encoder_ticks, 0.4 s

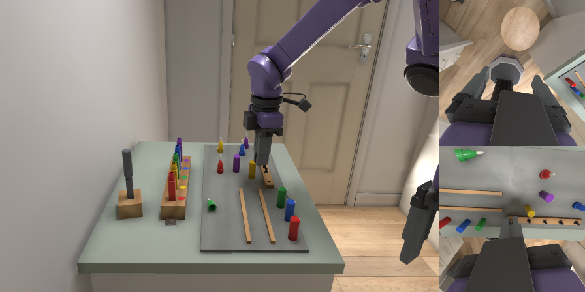R joints 139 -10 -48 125 -140 53 106, 339 -458 83, 0 0 -100, -34 -94 0, 5. L joints 142 -4 40 91 -5 -69 67, 474 -6 165, 0 0 -100, 0 -100 0, 94. Torso joints 694. Camera 834 57 421, -54 -74 -40, -82 58 3
3631,1932,1504,3471,460,2645,3250,5,3667,2004,2499,3081,1991,1260,2809,94,694

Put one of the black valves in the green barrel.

3587,1974,1440,3202,282,2862,3285,0,3667,2005,2499,3081,1991,1260,2809,94,693
